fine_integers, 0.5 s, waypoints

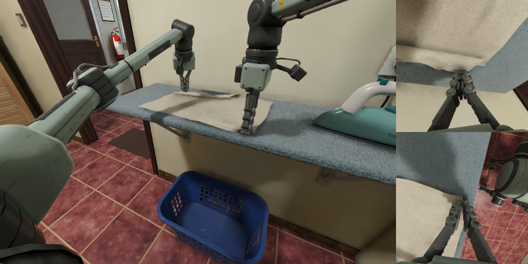R 522 142 879, 0 0 -100, -100 -7 0, 6. L 708 498 881, 31 26 -91, -64 77 0, 0. Camera 142 49 1090, 71 47 -53, 55 -83 0
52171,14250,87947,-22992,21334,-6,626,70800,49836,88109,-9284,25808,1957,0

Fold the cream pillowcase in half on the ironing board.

52896,14246,87347,-23004,21394,-70,696,73303,51494,87609,-9281,25795,1996,0
